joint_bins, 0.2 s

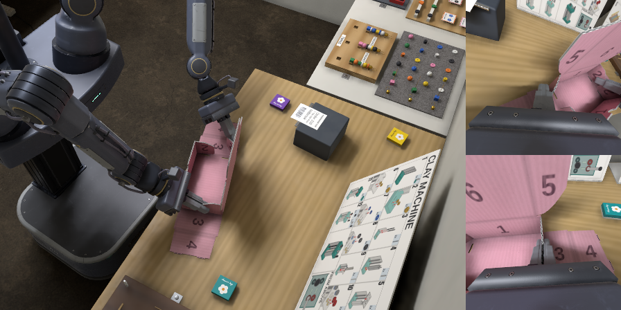R joints -13 68 -7 99 0 -34 -17, 605 -28 808, 73 29 -62, 37 -93 0, 2. L joints 47 64 37 112 1 -27 -49, 555 190 817, 72 -32 -61, -13 -93 33, 0. Torso joints 543. Base. Camera 979 -473 1896, -31 47 -83, 84 54 0

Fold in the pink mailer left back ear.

128 128 128 128 128 128 128 0 119 131 126 135 132 115 129 1 128 128 128 128
